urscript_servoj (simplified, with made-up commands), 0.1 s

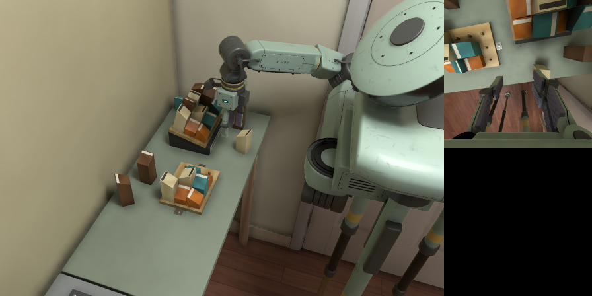R joints 97 107 -61 122 -59 103 45, 523 -174 150, 1 0 -100, -20 -98 -1, 56. Torso joints 551. Base. Camera 310 713 932, 19 -70 -69, -96 -28 2
servoj([1.6898, 1.8706, -1.0607, 2.1278, -1.0351, 1.8026, 0.7843])
rq_move(135)
set_torso([0.551])
set_base([0.000, 0.000, 0.0000])

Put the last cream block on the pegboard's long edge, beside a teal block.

servoj([1.8204, 1.8629, -1.0972, 2.1246, -1.0618, 1.7907, 0.6778])
set_torso([0.549])
